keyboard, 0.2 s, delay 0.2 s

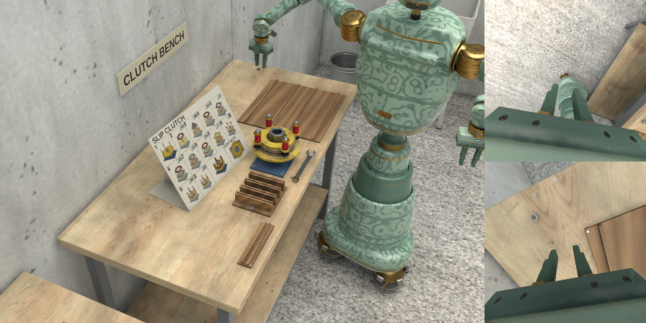R 84 1201 2225, 0 100 -1, 83 0 -56, 30. L 733 1057 1290, 0 100 1, -97 0 24, 27. Base. Camera 1273, 0 63 78, 100 1 0

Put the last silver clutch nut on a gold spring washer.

R> f13 w31 q6
